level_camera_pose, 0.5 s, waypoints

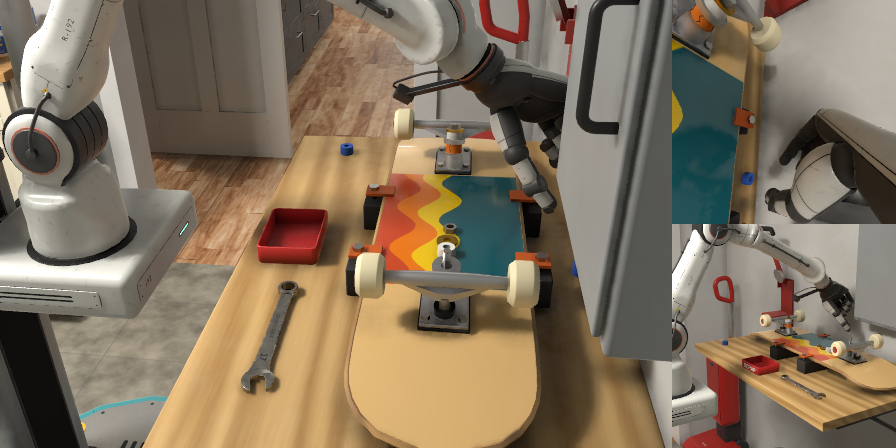R 287 456 864, 34 82 -46, 77 4 64, 25, tips 21 34 177, 22 98 178, 9 62 105, -14 57 94, -31 55 84. Base. Camera 573, -2 50 87, 100 4 0
R572614466534582454577504564025t500500500i500500500m500500500r500500500l500500500 B500500500

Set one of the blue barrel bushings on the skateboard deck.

R580624465534582454577503564014t500506499i500494499m500500499r499500499l501500500
